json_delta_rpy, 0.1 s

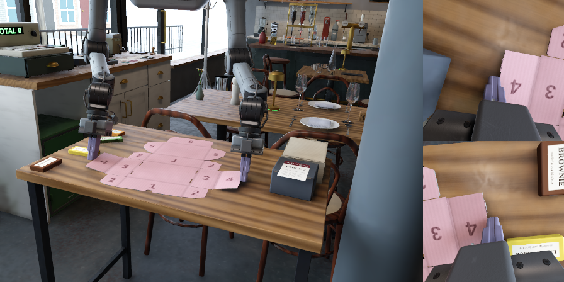R 403 -201 841, 33 -8 -94, -21 -98 1, 0. L 509 293 841, 34 -7 -94, -21 -98 0, 0. Camera 1478 181 1305, -94 1 -34, -1 100 5

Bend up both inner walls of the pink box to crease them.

{"right": {"position": {"x": 1.1, "y": 6.1, "z": 10.1}}, "left": {"position": {"x": -1.1, "y": -6.3, "z": 10.4}}}
